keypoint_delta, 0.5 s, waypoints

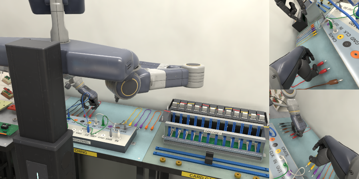R -85 628 1364, -17 98 -3, -17 0 99, 12, tips 15 28 124, 15 66 125, 7 43 74, -10 40 66, -21 39 60. L -237 745 1458, 0 100 0, -99 0 15, 6, tips 17 -32 106, 18 -62 108, 6 -44 74, -10 -40 66, -22 -40 59. Base. Camera 787, 0 39 92, 100 -1 0

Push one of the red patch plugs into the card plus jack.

R500500500501500495500500504t500500500i500500500m500500500r500500500l500500500 L500538470484497505493500502t500500500i500500500m500500500r500500500l500500500 B500500499
